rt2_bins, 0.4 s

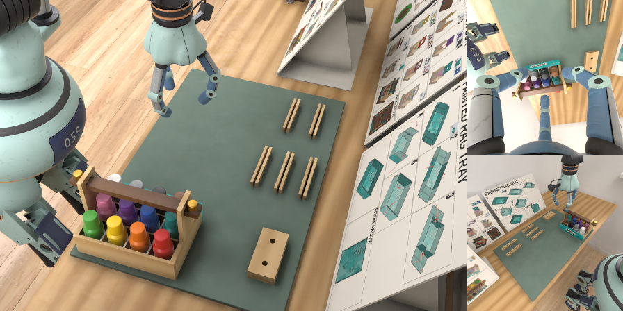R 347 -81 260, 1 0 -100, 71 -71 0, 61, tips 0 -39 146, 33 20 146, -33 19 146. Base. Camera 601 -722 821, -17 68 -72, 97 26 2

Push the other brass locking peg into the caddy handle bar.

1 128 128 128 128 128 128 145 128 128 128 128 128 128 128 128 128 128 128 128
